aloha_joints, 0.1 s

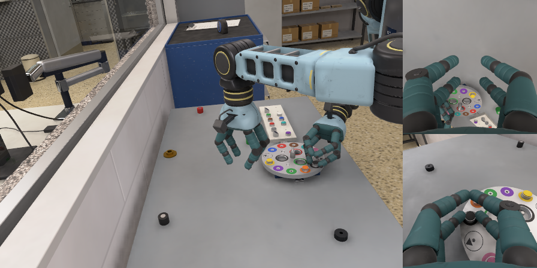R joints -29 25 -38 129 16 -26 73, 309 40 54, 56 73 -39, 79 -61 0, 0, tips 19 -7 130, 19 7 130, -19 16 132, -19 -14 132. L joints 86 38 -90 92 -94 88 21, 506 154 145, 0 1 -100, 84 -54 0, 30, tips 18 23 131, 19 -23 131, -19 -22 131, -19 23 131. Torso joints 657. Base. Camera 540 767 531, 7 -88 -46, -99 -2 -11
[1.502, 0.656, -1.571, 1.603, -1.637, 1.538, 0.372, 0.27, 0.018, 0.023, 0.131, 0.019, -0.023, 0.131, -0.019, -0.022, 0.131, -0.019, 0.023, 0.131, -0.498, 0.434, -0.671, 2.249, 0.275, -0.453, 1.266, 0.00, 0.019, -0.007, 0.130, 0.019, 0.007, 0.130, -0.019, 0.016, 0.132, -0.019, -0.014, 0.132, 0.657, 0.000, 0.000, 0.000]

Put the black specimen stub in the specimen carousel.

[1.502, 0.656, -1.570, 1.602, -1.637, 1.538, 0.372, 0.27, 0.018, 0.023, 0.131, 0.019, -0.024, 0.131, -0.019, -0.023, 0.131, -0.019, 0.024, 0.131, -0.498, 0.434, -0.671, 2.249, 0.275, -0.454, 1.267, 0.00, 0.019, -0.011, 0.130, 0.019, 0.011, 0.130, -0.019, 0.013, 0.130, -0.019, -0.012, 0.130, 0.657, 0.000, 0.000, 0.000]
